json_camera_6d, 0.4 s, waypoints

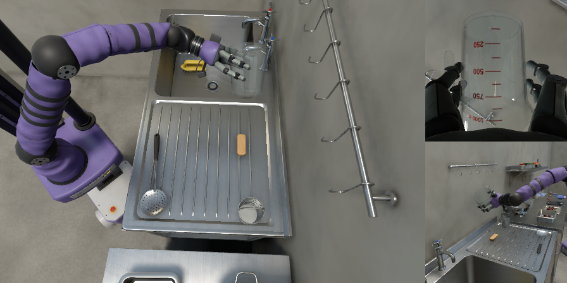R 103 -236 772, 92 39 5, 16 -49 85, 105, tips 18 -62 148, 18 59 147, -18 62 147, -18 -65 147. Camera 965, 0 -41 -91
{"arm": {"position": [0.103, -0.236, 0.772], "rotation": [-0.353, 0.779, 0.518, 0.162, -0.494, 0.854], "gripper": 0.105, "thumb": [0.018, -0.062, 0.148], "index": [0.018, 0.059, 0.147], "middle": [-0.018, 0.062, 0.147], "ring": [-0.018, -0.065, 0.147]}}

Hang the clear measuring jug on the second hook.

{"arm": {"position": [0.160, -0.268, 0.683], "rotation": [-0.331, 0.894, 0.303, 0.172, -0.258, 0.951], "gripper": 0.090, "thumb": [0.018, -0.034, 0.149], "index": [0.018, 0.018, 0.145], "middle": [-0.018, 0.024, 0.148], "ring": [-0.018, -0.022, 0.148]}}
